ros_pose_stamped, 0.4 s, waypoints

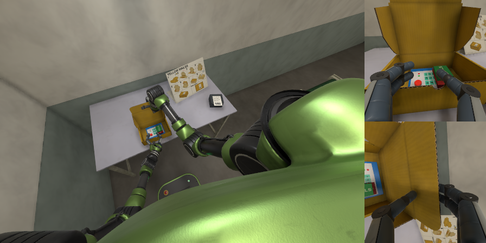R 680 -43 275, 72 19 -67, 68 -2 73, 34, tips 0 -25 144, 12 26 146, -12 27 146. L 536 21 89, 99 -11 -12, -12 -99 -11, 45, tips 0 31 146, 12 -30 147, -12 -31 147. Base. Camera 88 -26 972, 45 -21 -87, -42 -91 0
right_pose: {position: {x: 0.6803, y: -0.0427, z: 0.2754}, orientation: {x: 0.624, y: 0.667, z: 0.346, w: 0.216}}
right_gripper: {position: 0.0344}
right_thumb: {thumb_x: 0.0000, thumb_y: -0.0252, thumb_z: 0.1441}
right_index: {index_x: 0.0115, index_y: 0.0258, index_z: 0.1458}
right_middle: {middle_x: -0.0115, middle_y: 0.0267, middle_z: 0.1459}
left_pose: {position: {x: 0.5360, y: 0.0207, z: 0.0890}, orientation: {x: -0.742, y: 0.083, z: -0.665, w: 0.001}}
left_gripper: {position: 0.0449}
left_thumb: {thumb_x: 0.0000, thumb_y: 0.0314, thumb_z: 0.1460}
left_index: {index_x: 0.0115, index_y: -0.0303, index_z: 0.1468}
left_middle: {middle_x: -0.0115, middle_y: -0.0307, middle_z: 0.1468}
base: {forward: 0.0000, left: 0.0000, turn_left: 0.000}

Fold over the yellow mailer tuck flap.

right_pose: {position: {x: 0.6652, y: -0.0397, z: 0.2641}, orientation: {x: 0.636, y: 0.675, z: 0.324, w: 0.189}}
right_gripper: {position: 0.0248}
right_thumb: {thumb_x: 0.0000, thumb_y: -0.0217, thumb_z: 0.1454}
right_index: {index_x: 0.0115, index_y: 0.0216, index_z: 0.1467}
right_middle: {middle_x: -0.0115, middle_y: 0.0225, middle_z: 0.1466}
left_pose: {position: {x: 0.5317, y: 0.0239, z: 0.0737}, orientation: {x: -0.742, y: 0.089, z: -0.664, w: 0.013}}
left_gripper: {position: 0.0522}
left_thumb: {thumb_x: 0.0000, thumb_y: 0.0399, thumb_z: 0.1468}
left_index: {index_x: 0.0115, index_y: -0.0299, index_z: 0.1468}
left_middle: {middle_x: -0.0115, middle_y: -0.0287, middle_z: 0.1468}
base: {forward: -0.0001, left: 0.0000, turn_left: 0.000}
